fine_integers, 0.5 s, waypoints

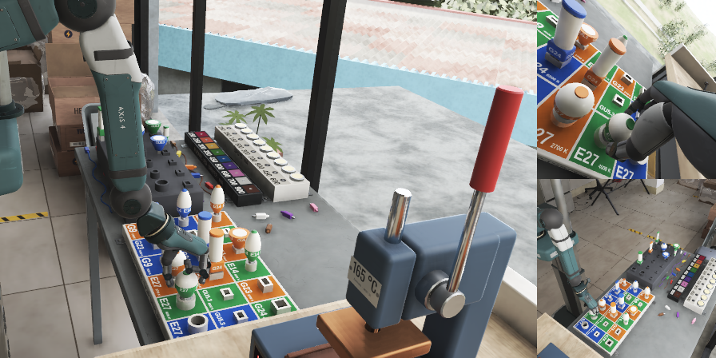R 119 495 97, 0 0 -100, 15 99 0, 34, tips 15 12 124, 15 78 125, 6 44 69. Base. Camera 1020 199 787, -81 41 -42, 41 90 10
11931,49542,9671,2305,31309,-18,3425,1490,1209,12408,1460,7831,12517,603,4436,6925,0,0,0

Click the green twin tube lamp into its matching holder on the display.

11937,49532,11393,2324,31292,-19,3725,1521,1057,12413,1489,8282,12518,603,4336,7382,4,0,5
